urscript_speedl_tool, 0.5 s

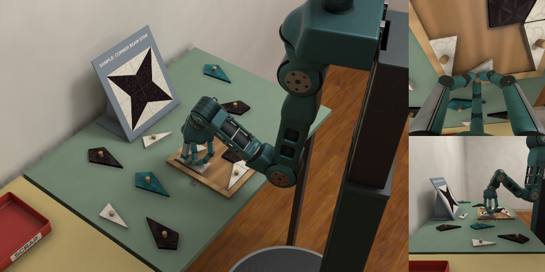R -29 1250 1190, -6 99 -10, 23 -9 -97, 8, tips 0 -11 152, 11 7 152, -11 7 152. Base. Camera 1290, 0 69 72, 100 0 0

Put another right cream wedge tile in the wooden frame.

speedl(in_tool([-0.007, 0.001, 0.020, 0.00, 0.00, 0.00]), a=5)
rq_move(255)
set_thumb([0.000, 0.000, 0.000])
set_index([0.000, 0.000, 0.000])
set_middle([0.000, 0.000, 0.000])
set_base([0.000, 0.000, 0.000])
